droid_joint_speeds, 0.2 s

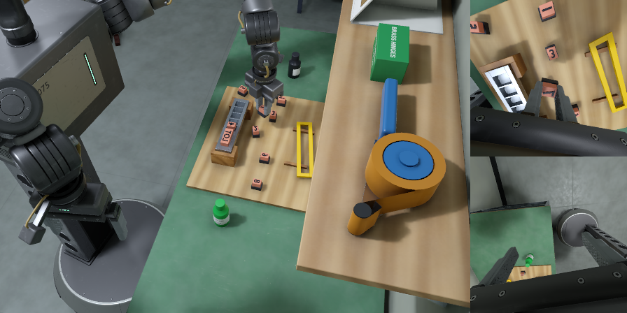R joints 153 35 -127 115 -74 45 -131, 429 -292 377, 1 0 -100, -94 -34 -1, 110. L joints 108 49 -118 112 -72 6 41, 482 355 103, 1 0 -100, 94 -34 1, 22. Torso joints 748. Camera 846 -512 1070, -29 54 -79, 90 45 -3

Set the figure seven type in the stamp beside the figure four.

[0.01, 0.00, 0.00, 0.00, 0.00, 0.00, 0.00, 0.00, 0.16, -0.07, -0.03, 0.71, 0.06, -0.08, 1.83, 1.00, -0.001]
